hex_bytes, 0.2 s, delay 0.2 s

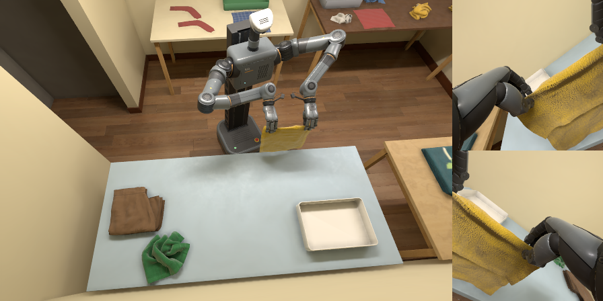R 259 1042 689, 3 93 -37, 7 -38 -92, 3, tips 16 40 122, 25 59 124, 6 61 124, -13 55 121. L 459 1039 704, 3 93 -37, -9 37 92, 2, tips 19 -40 122, 25 -59 124, 6 -59 123, -13 -55 121. Base. Camera 1329, 0 88 47, 100 0 0

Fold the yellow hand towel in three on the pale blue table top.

80080A80C800800800FFF8008008008008008008008008008008008008007F880E800800800FFF800800800800800800800800800800800800800800800
